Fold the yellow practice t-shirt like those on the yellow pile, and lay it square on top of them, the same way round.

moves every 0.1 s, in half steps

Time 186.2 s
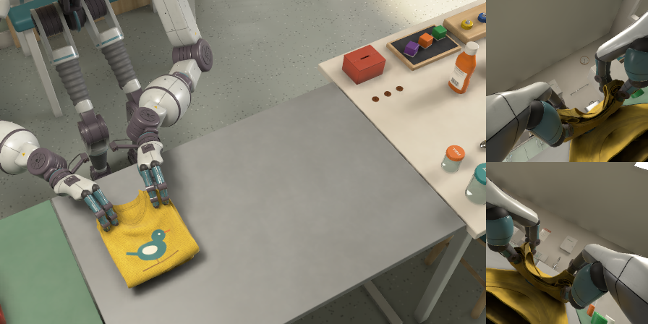C551 R409836470555559441541419457003t524548652i532572655m506570654e272835574 L441835487527559424481581556003t524451651i531427654m505429653e455852650

R493508508 L496506509498500501500
R494510510499500498500 L494508510
R494510510 L493510513
R494510510 L495510512499500498500
R492508511 L495508512
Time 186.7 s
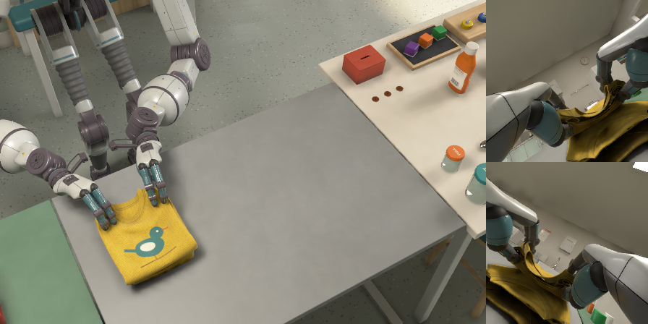C551 R407838472556558441540419458003t524548652i532572655m506570654e272837579 L440837490527558423481582555003t524451651i531427654m505429653e453854653

R493508508497500499500 L496508509
R495506507 L496508509498500501500
R496508506 L496506506
R497504504 L496504504
hold
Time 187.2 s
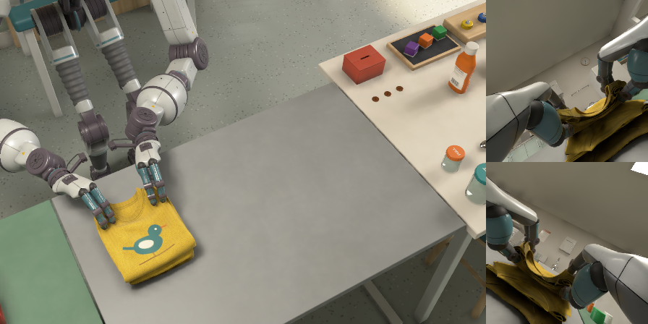C551 R406840474556557440540418458003t524548652i532572655m506570654e272839583 L439838491527557423481582554003t524451651i531427654m505429653e451855656

R498500501
hold
hold
hold
R502496499t502529488 L502496499t501474489
R502494499t501521492i497484494m500494497 L501494497t500481493i498516494m501507498
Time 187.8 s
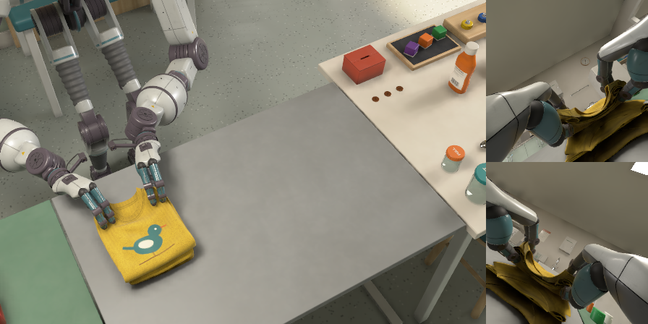C551 R406839474556557440540418458003t524548652i532572655m506570654e272839583 L439838491527557422481582554003t524451652i531427655m505429654e451855656

R503492496t499504498i498496498m500501499 L501492497t498498499i498505498m501499500
R503494496t498497501i499500500m500502501 L501494497t498506502i499500500m500498501e508496494
R502492499t498492501i500504500m500506500 L501492497t498511501i500496500m500494500e510496493
R502494499i500502500m500504500 L503494496t498507501i500498500m500497500
R502494499t499492500i500505500m500506500 L501494497t498508500i500495500m500495500
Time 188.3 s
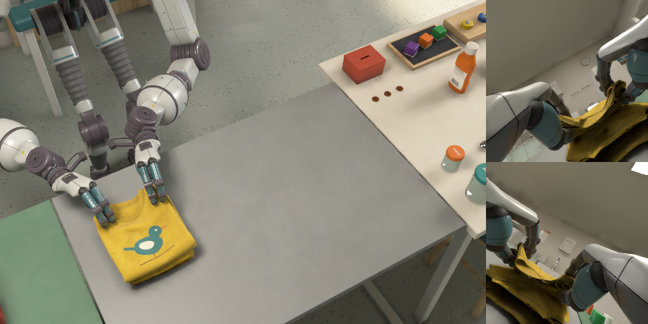C551 R406837473556557440540418459016t521540653i530576655m506576654e272838581 L439836490527557422481582554017t521461653i530424654m506423654e453854654

R503496496t500497500i500501500m500501500 L501496497t500502500i500498500m500499500
R504496498t500497500i500504500m500503500 L501496497t500503500i500496500m500496500
R503496496t500499500i500502500 L503496496t501500500i500499500m500499500
R502494499t500496500i500505500m500505500e496492491 L503494496t500504500i500496500m500496500
R501494497t500499500i500501500m500502500 L501494497t500501500i500498500m500499500
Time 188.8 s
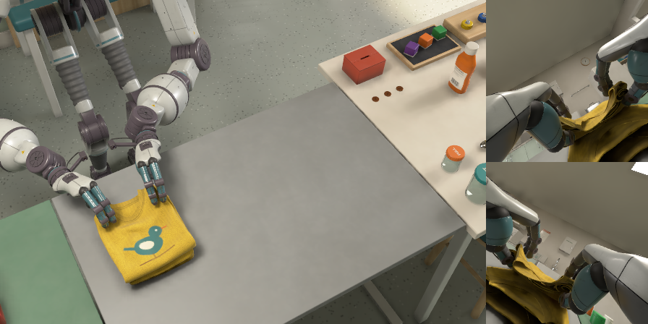C551 R407836473556557440540418458027t521534653i530581655m506581654e272837579 L440835490527557423481582554026t521465653i530419654m506419654e453854653

R501494497t500496500i500504500m500504500 L501494497t500504500i500495500m500496500
R503496496t500499500i500501500m500501500 L501496497t500501500i500499500m500499500
R504496498t500496500i500505500m500504500 L501496497t500504500i500496500m500496500
R504496498t500499500i500501500m500501500 L501496497t500501500i500499500m500499500
R501496497t500496500i500504500m500504500 L501494497t500504500i500496500m500495500
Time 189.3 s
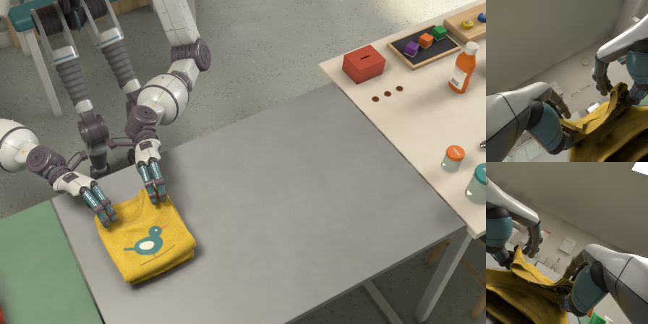C551 R408835472556557440540418459033t521531653i530585655m506585654e272837578 L440834489527557423481582554033t521469653i530415655m506415654e454853652

R501496497t501493500i500506500m500507500 L501494497t500507500i500494500m500493500
R498498501t501490500i500509500m500510500 L500498500t500510500i500491500m500490500
R496498504t500491500i500509500m500509500 L500500504t500509500i500491500m500492500
R492500506m500505500 L499500512
R488500508 L496500515
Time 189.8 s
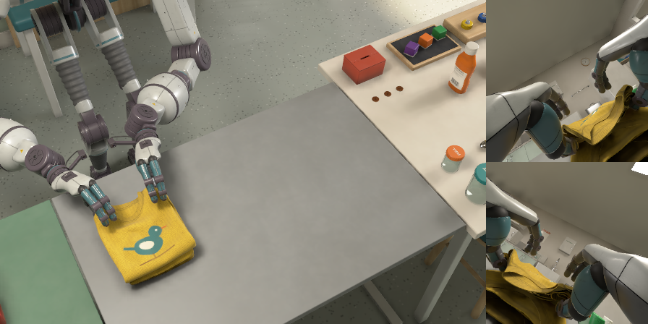C551 R406835473556557440540418459056t521520653i530596655m506596654e271836578 L440833490527557423481582554055t521480653i530404655m506404655e454853653

R486500512 L496500518
R482498513 L496500522
R480500514 L496500524
R480500514 L496500524e505504520
R480500514 L496498524e507502519
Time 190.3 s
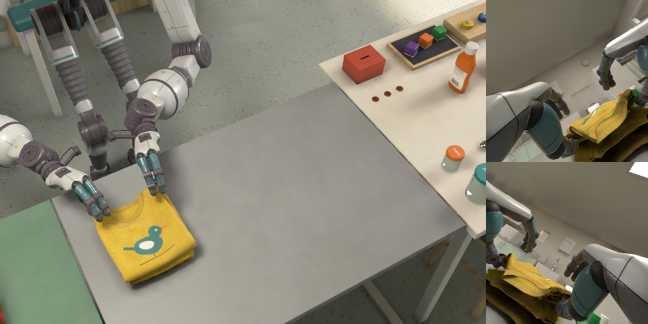C551 R402834476556557440540418459056t521520653i530596655m506596654e267835582 L438833496527557422481582554056t521480653i530404655m506404655e454855658

R480502514 L496502524e504502521
R480500514 L495500525e499504521
R479500515 L495500525e499504521
R479498515 L495500525e501504520
R480498514 L496496524e501502520
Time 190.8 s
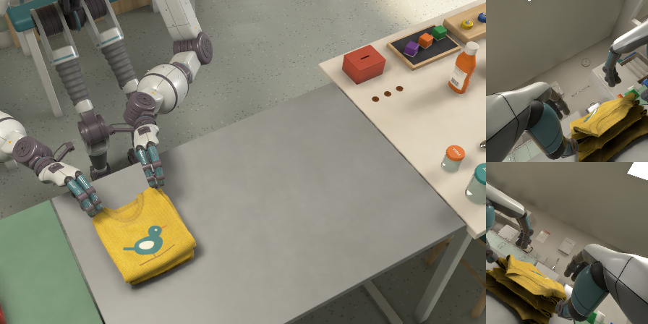C551 R396834480556557440540418459056t521520653i530596655m506596654e262834587 L437833503527557422481582554056t521480653i530404655m506404655e455855663

R480498514 L496498524e501502520
R480498514 L496496524e501502520
R480498514 L496498524e501502520
R482496513 L496496522e500502518
R483496511 L496496518e499502516
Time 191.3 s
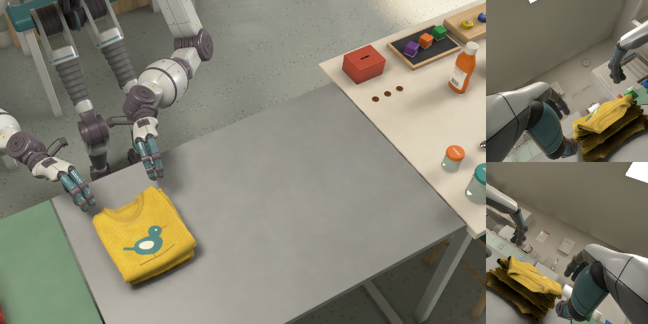C551 R391833484556557440540418459056t521520653i530596655m506596654e258833592 L436832509527557422481582554056t521480653i530404655m506404655e455856669

R487498509 L496498515e500500513
R490498507 L497500513e501500511
R494498505 L498498510
hold
hold
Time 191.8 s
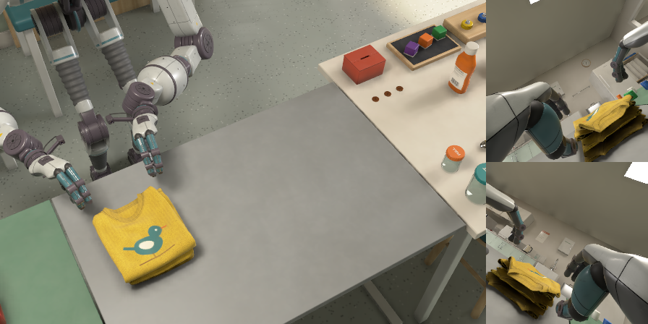C551 R389833485556557440540418459056t521520653i530596655m506596654e256832594 L436832511527557422481582554056t521480653i530404655m506404655e455856671

hold
R499494498 L502496499
R499488498503500501500 L503490501503500501500
R496480497504500503500 L506480504504500500500
R496474496504500504500 L508474503505500502500
R494466492504500504500 L511468504506500504500
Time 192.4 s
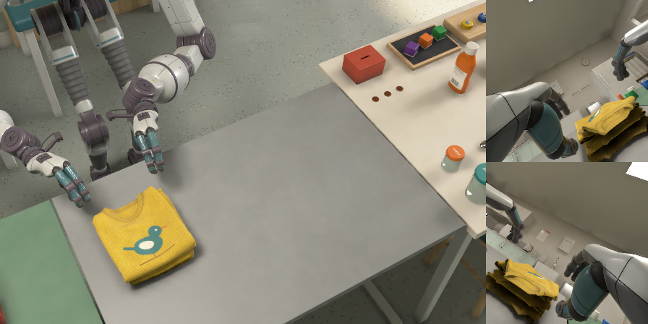C551 R389829484555560441541420457056t521520653i530596655m506596654e252827589 L437828512526559424481581556056t521480653i530404655m506404655e458855670

R495460489505500506500 L513462503508500503500
R495458489507500505500 L513458503510500502500e535484471
R496456491508500507500 L513458503510500502500e534482470
R496456491508500507500 L512458501508500503500e531482469
R496454488506500508500e474420439 L513458500509500504500
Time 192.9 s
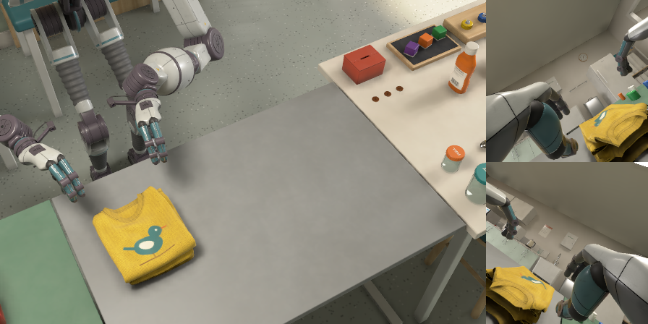C551 R387819482551566445545425452056t521520653i530597655m506596654e244809574 L440818512525565428479576562056t521480653i530403655m506404655e466851663

R497458490507500505500e478422444 L511458499511500504500
R496456488507500505500e482420446 L513456498511500504500
R498456487508500507500e486420449 L512456496511500504500
R501456488508500507500 L512456496511500504500
R503456487508500507500 L512458496511500504500
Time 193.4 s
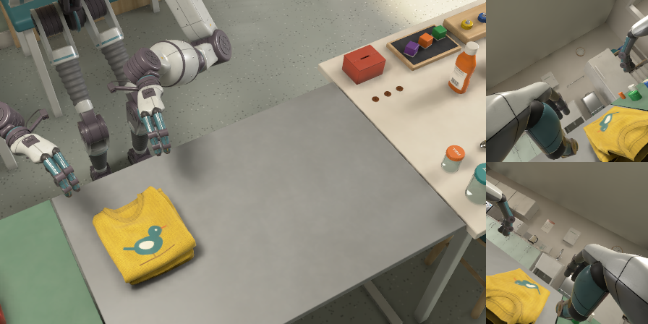C551 R387808479547572449549431447056t521520653i530597655m506596654e240790560 L443807512523572435476569568056t521480653i530403655m506404655e472846653

R502458486508500507500 L513458494511500504500
R501456484506500508500 L513458494511500504500
R501458484508500507500 L512458492509498504500
R502462486508500507500 L510462493508500503500
R501466488508498507500 L509466491508500503500e515474459
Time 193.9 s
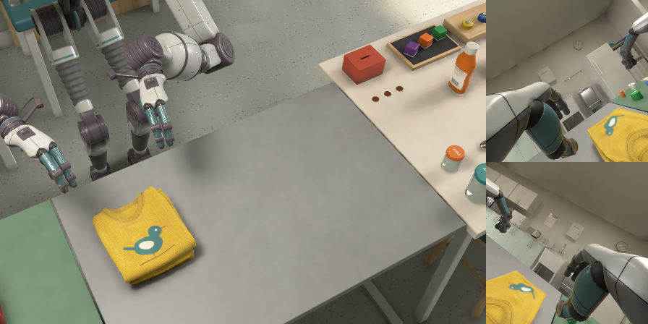C551 R387797475542578455553438442056t521520653i530597655m506596654e240775551 L445797511520578441474562574056t521480653i530403655m506404655e475841642

R502472490505498506500 L510472493508500503500
R503476492504500504500 L506476495507500501500
R504484494504500503500 L504482496505500502500
R502486495 L503486496
R501492497501500502500 L502494499
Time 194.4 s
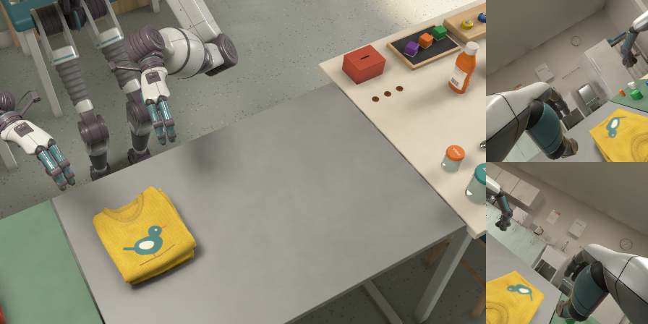C551 R387792473539582458556442441056t521520653i530597655m506596654e241770548 L447792509519582445473558577056t521480653i530403655m506404655e477837635

hold
hold
hold
hold
hold
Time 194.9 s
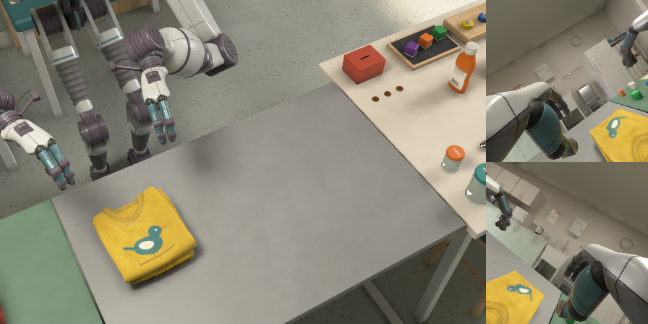C551 R387792473539582458556443440056t521520653i530597655m506596654e242770547 L447791510519582445473558577056t521480653i530403655m506404655e477836635

hold
hold
hold
hold
hold
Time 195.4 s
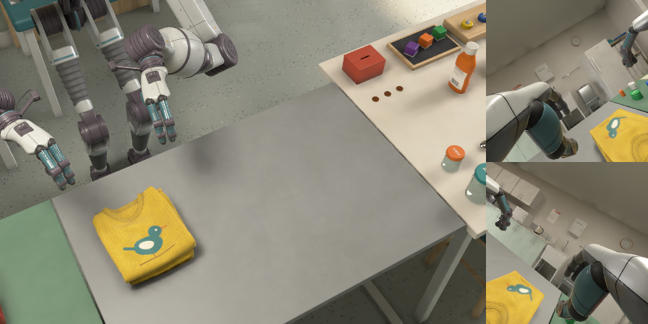C551 R387792473539582458556443440056t521520653i530597655m506596654e242770547 L447791510519582445473558577056t521480653i530403655m506404655e477836635

done
